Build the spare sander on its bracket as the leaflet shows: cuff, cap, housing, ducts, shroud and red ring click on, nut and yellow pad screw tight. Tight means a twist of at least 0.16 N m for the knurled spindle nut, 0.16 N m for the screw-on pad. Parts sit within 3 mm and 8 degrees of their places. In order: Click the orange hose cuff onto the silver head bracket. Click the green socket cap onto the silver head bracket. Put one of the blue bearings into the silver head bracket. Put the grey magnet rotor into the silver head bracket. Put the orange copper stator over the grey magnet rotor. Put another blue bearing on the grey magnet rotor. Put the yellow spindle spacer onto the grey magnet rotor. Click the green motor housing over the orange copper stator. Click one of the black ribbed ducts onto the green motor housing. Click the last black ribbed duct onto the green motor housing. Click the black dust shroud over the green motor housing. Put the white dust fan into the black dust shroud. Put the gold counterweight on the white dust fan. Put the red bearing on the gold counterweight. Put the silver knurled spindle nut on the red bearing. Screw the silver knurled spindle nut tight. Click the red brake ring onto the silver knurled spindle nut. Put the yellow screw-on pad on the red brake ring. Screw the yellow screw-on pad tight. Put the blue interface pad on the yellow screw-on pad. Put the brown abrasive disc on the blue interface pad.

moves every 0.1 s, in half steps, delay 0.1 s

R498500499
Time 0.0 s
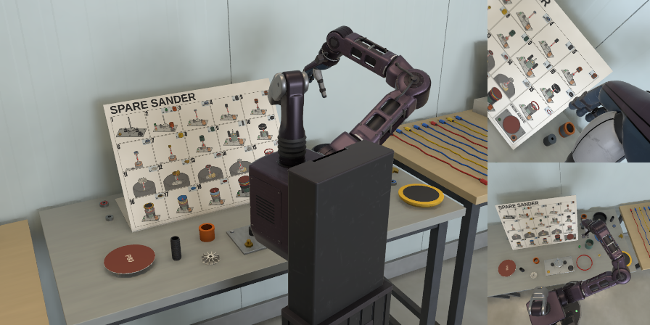C524 R549633677500600500437500578080t513490603i518589604m503590605r489590602l476588586e608615617

R495490496500498500500
R491476495500496500500e487472488
R478498490500490500500e490472485
R462548481500482500500e502502499
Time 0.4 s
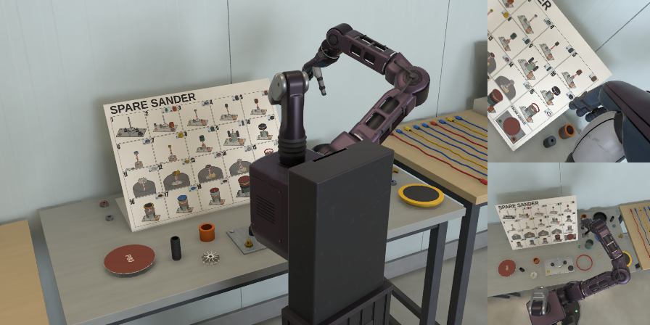C524 R548631677500600500436500577080t513490603i518589604m503590605r489590602l476588586e607613616

R452590478500474500500
R450604478500472500500
R450604478500472500500
R447606475500472500500
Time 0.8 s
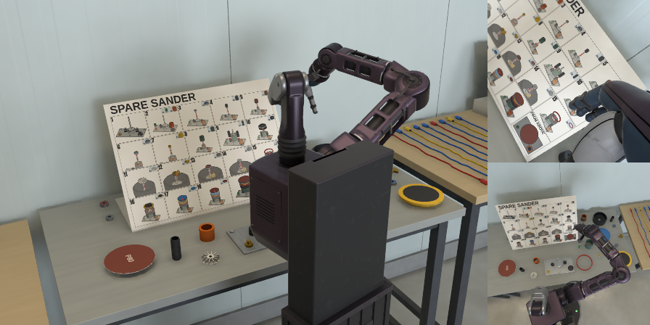C524 R539648673500600500424500565080t513490603i518589604m503590605r489590602l476588586e608616618

R445606474500472500500e498544537
R447604475500472500500e492540537
R447606475499472502500e487540540
R449604476499472502500e480538542
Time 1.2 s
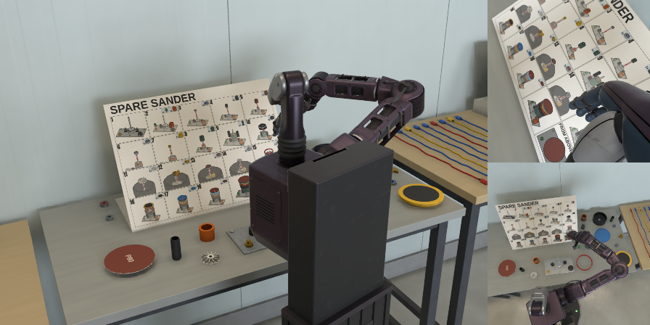C524 R529669668501600500413500549080t513490603i518589604m503590605r489590602l476588586e608625626

R449604476500472500500
R449606476500472500500
R448604477500472500500
R448604477502472501500
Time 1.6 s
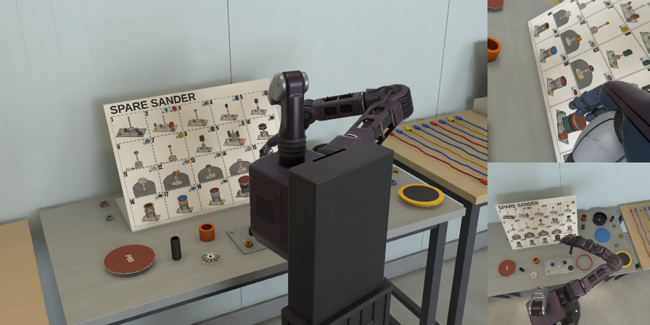C524 R520688664501600500406501533080t513490603i518589604m503590605r489590602l476588586e602630634

R448602477501472502500
R450602478499472502500
R458586480499476502500
R467566485502482501500
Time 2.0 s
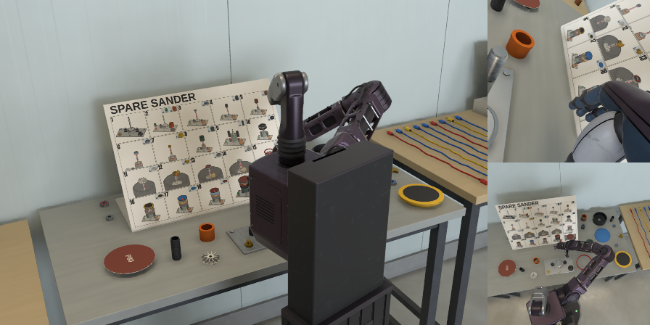C524 R509711659501600499401501512080t513490603i518589604m503590605r489590602l476588586e588630645

R480536490
hold
R499502498499500502500
hold
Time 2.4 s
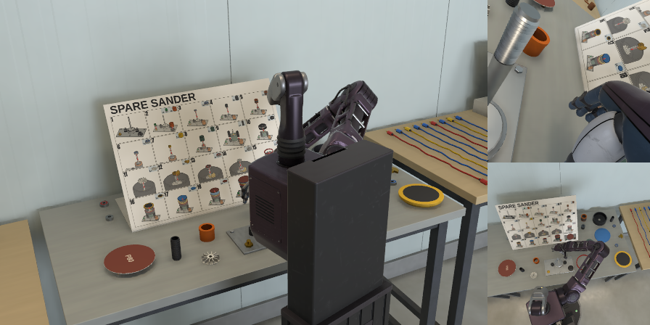C524 R505717658500600500400500506080t513490603i518589604m503590605r489590602l476588586e579632650

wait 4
R499498498
hold
R497498497
hold
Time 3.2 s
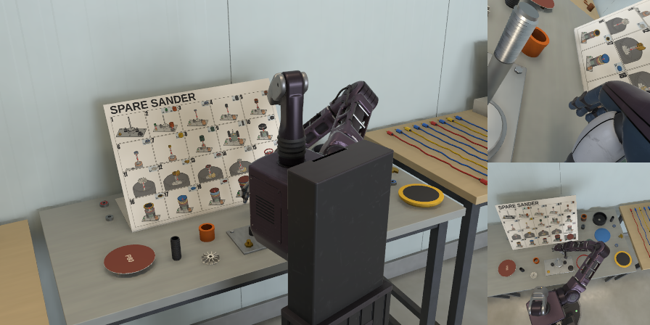C524 R506717658500600500400500506080t513490603i518589604m503590605r489590602l476588586e580632649

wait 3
Rr500498500
Ri501500500m501500500r500479500l501492504
Ri502500500r501453487l503466504
Rm502500500r502449465l506447486
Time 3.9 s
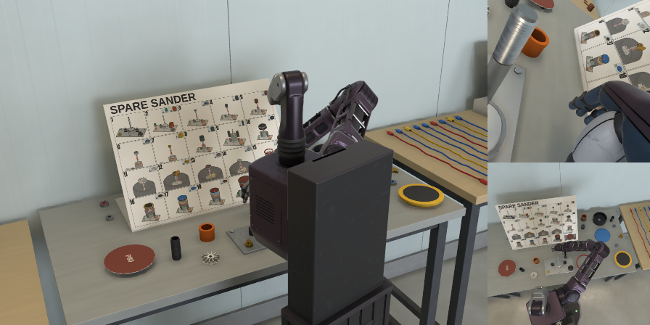C524 R505717658500600500400500506080t513490603i518589604m504590605r489578603l477584588e579632650

Rr502466454l505455465
Rr501489468l503477463
Rr501499486l500497478
Rr500500496l500500493
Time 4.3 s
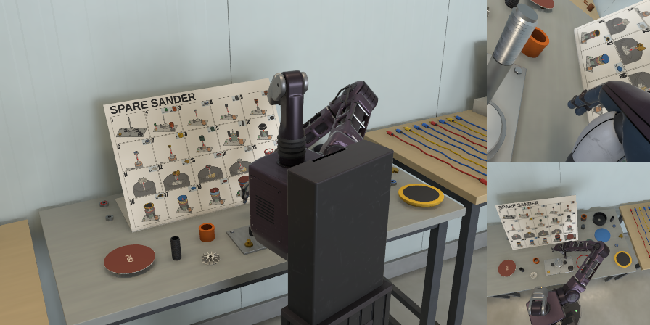C524 R505717658500600500400500506080t513490603i520589604m505590605r491534559l482532556e579632650

R497498497501498498500t500506501i500492501m500493500l500501496
R488494492500492500500t500512501i500487501m500488500
R473488484500484500500t500508501i500491501m500488500r500500499
R453482477500474500500t500505500i500496500m500495500
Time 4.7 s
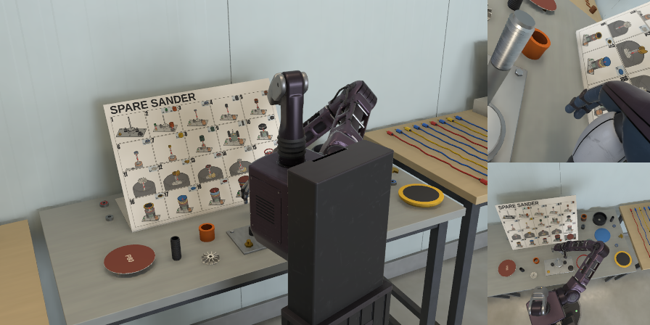C524 R505717657500600500400500504075t513495604i520581605m505584605r492534556l482533551e579631650

R434474469501466498500
R427474465500460500500t500509501i500496500m500497500r500500499l501500499
R425476463500458500500t500502500i500501500m500499500r500501500e437510518
R427486463499458502500t500512500i500495500m500494499r500500499e431510516
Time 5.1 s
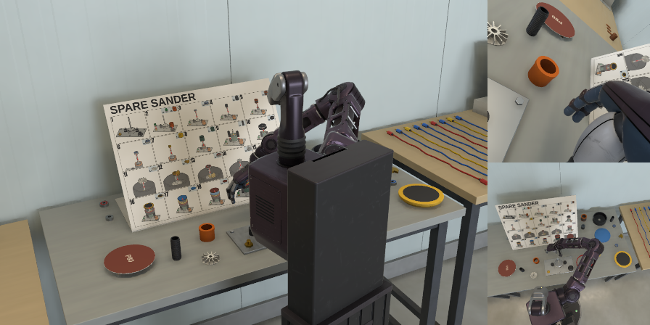C524 R491712651501600500402501479060t513503605i520576606m505577605r492534555l482533550e571633653

R425496463499458502500t500499500i501500500m500499500r500500501e422508514
R423510462499458502500t500509500i500494500m500494500r500500499l500500499e407500508
R430516466502462501500t500495500i500501500m500502501r500500501l500500501e397488499
R454512479502476501500m500502500e431488495
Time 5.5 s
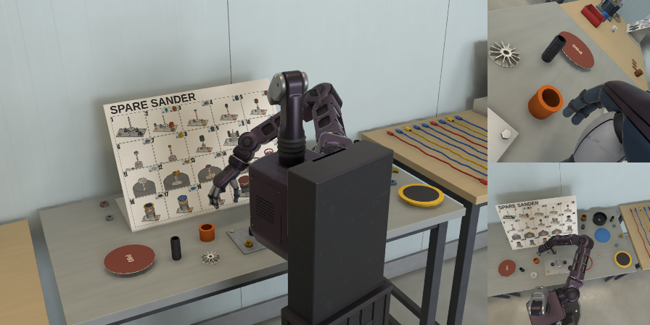C524 R477712644500600500412500452051t513509605i520573606m505573605r492534555l482533549e555634655

Rl500500501e474496497
R501498498499498502500
Ri500501500
hold
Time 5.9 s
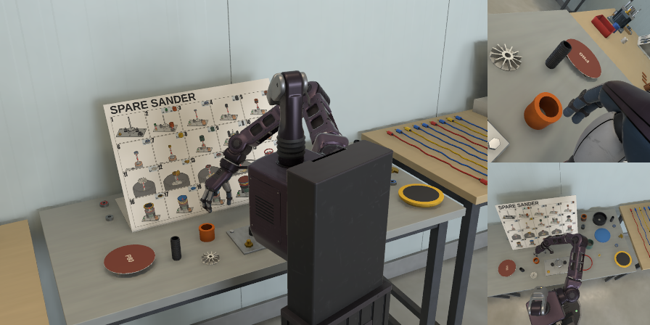C524 R473713643500600500416500445059t513503605i520575606m505576605r492534556l482533551e546633655

hold
hold
R501500496
R503500497
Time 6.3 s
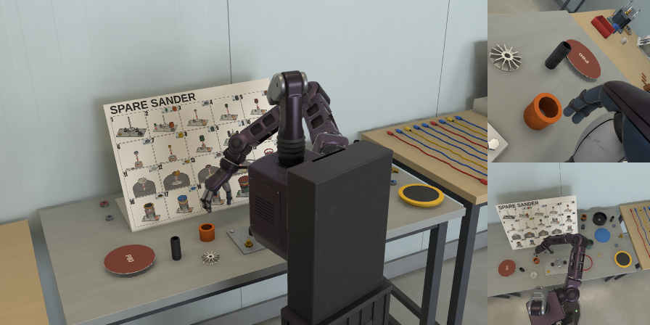C524 R473713643500600500416500445060t513503605i520576606m505576605r492534556l482533551e546633655

hold
R501500498
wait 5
R499498498e501500498
Re503504497
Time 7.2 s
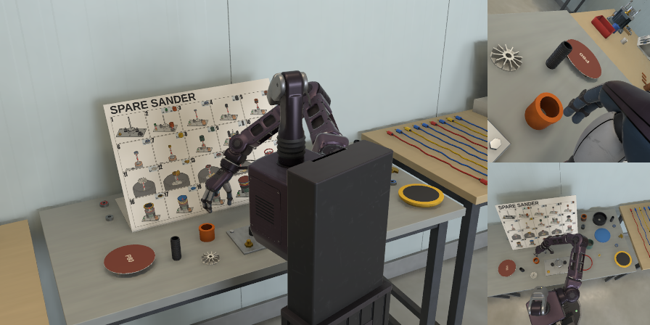C524 R473713643500600500416500445060t513503605i520576606m505576605r492534556l482533551e546633655

Re505508495
Re510510494
R501496498e510512494
Re510516492
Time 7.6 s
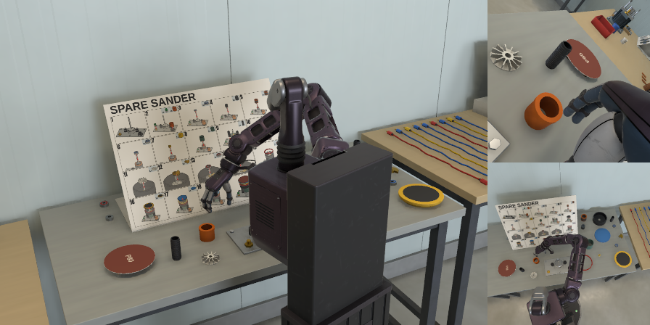C524 R473713643500600500416500445060t513503605i520576606m505576605r492534556l482533551e547634654

Re510518492
Re510520492
Re510520492
Re510522492
